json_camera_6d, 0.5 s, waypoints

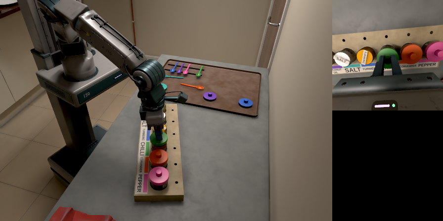R -23 77 821, 11 77 63, 2 63 -77, 16. Base. Camera 679, -1 -77 -63
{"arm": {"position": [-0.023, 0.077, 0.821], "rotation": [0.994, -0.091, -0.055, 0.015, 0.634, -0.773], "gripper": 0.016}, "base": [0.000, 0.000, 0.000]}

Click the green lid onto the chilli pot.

{"arm": {"position": [-0.022, 0.082, 0.825], "rotation": [0.994, -0.091, -0.056, 0.015, 0.634, -0.773], "gripper": 0.000}, "base": [0.000, 0.000, 0.000]}
